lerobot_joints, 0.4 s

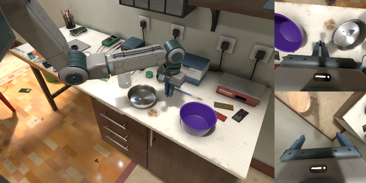R joints 48 0 68 0 -116 0, 724 -239 365, 0 0 -100, 0 100 0, 110. L joints 13 13 82 13 -94 42, 539 349 110, 0 0 -100, -69 73 0, 8. Torso joints 917. Camera 324 -224 682, 9 73 -68, 99 -16 -3
{"right_j1.pos": 47.9, "right_j2.pos": 0.0, "right_j3.pos": 67.9, "right_j4.pos": -0.1, "right_j5.pos": -115.7, "right_j6.pos": 0.0, "right_grip.pos": 100, "left_j1.pos": 12.5, "left_j2.pos": 13.0, "left_j3.pos": 81.9, "left_j4.pos": 12.8, "left_j5.pos": -94.5, "left_j6.pos": 41.5, "left_grip.pos": 7, "t1.pos": 917.2}

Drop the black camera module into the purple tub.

{"right_j1.pos": 47.9, "right_j2.pos": 0.0, "right_j3.pos": 67.9, "right_j4.pos": -0.1, "right_j5.pos": -115.7, "right_j6.pos": 0.0, "right_grip.pos": 100, "left_j1.pos": 23.4, "left_j2.pos": 2.3, "left_j3.pos": 68.5, "left_j4.pos": 2.2, "left_j5.pos": -92.0, "left_j6.pos": 42.5, "left_grip.pos": 7, "t1.pos": 917.2}
